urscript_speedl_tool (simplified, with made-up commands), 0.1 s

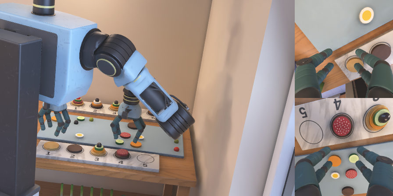R 19 738 1539, 0 100 0, -98 0 21, 55, tips 19 -36 131, 19 36 131, -19 35 131, -19 -36 131. L -251 742 1538, 0 100 0, 85 0 -53, 48, tips 19 32 131, 19 -32 131, -19 -32 131, -19 32 131. Base. Camera 804, 5 35 93, 99 -13 0

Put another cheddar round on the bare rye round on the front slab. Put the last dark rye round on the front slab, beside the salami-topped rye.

right: speedl(in_tool([-0.216, 0.019, 0.011, 0.00, 0.00, 0.00]), a=5)
right: rq_move(125)
right: set_thumb([0.000, 0.000, 0.000])
right: set_index([0.000, 0.000, 0.000])
right: set_middle([0.000, 0.000, 0.000])
right: set_ring([0.000, 0.000, 0.000])
left: speedl(in_tool([0.160, -0.124, -0.002, -0.02, -0.01, -0.15]), a=5)
left: rq_move(143)
left: set_thumb([0.000, 0.000, 0.000])
left: set_index([0.000, 0.000, 0.000])
left: set_middle([0.000, 0.000, 0.000])
left: set_ring([0.000, 0.000, 0.000])
set_base([0.000, 0.000, 0.00])
